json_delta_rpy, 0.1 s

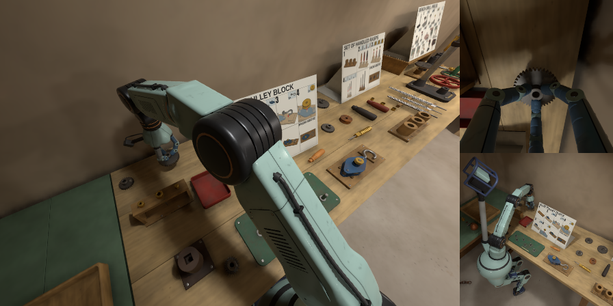R 493 365 67, 0 0 -100, 99 -16 0, 18, tips 0 -17 146, 14 9 145, -15 9 146. Base. Camera 67 196 557, 62 -12 -78, -19 -98 0

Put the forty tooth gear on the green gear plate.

{"arm": {"grip": 0.02}}
